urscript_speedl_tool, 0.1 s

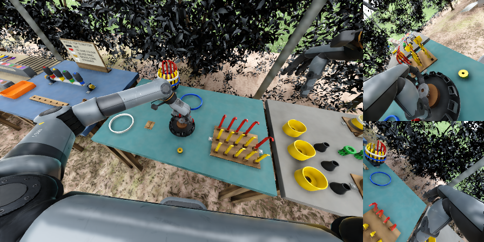R 377 237 346, 0 100 0, 11 0 99, 96, tips 17 -13 122, 29 106 123, 6 107 125, -18 107 121. L 5 523 399, 3 100 -1, -96 3 29, 18, tips 17 -22 108, 26 -69 109, 6 -44 70, -13 -41 62. Base. Camera 617, 0 79 61, 100 0 0

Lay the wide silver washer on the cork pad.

speedl(in_tool([0.000, 0.000, 0.000, 0.00, 0.00, 0.00]), a=5) # right
rq_move(0) # right
set_thumb([0.000, 0.000, 0.000]) # right
set_index([0.000, 0.000, 0.000]) # right
set_middle([0.000, 0.000, 0.000]) # right
set_ring([0.000, 0.000, 0.000]) # right
speedl(in_tool([0.001, 0.006, 0.025, 0.00, 0.00, 0.00]), a=5) # left
rq_move(213) # left
set_thumb([0.000, 0.000, 0.000]) # left
set_index([0.000, 0.000, 0.000]) # left
set_middle([0.000, 0.000, 0.000]) # left
set_ring([0.000, 0.000, 0.000]) # left
set_base([0.000, 0.000, 0.00])
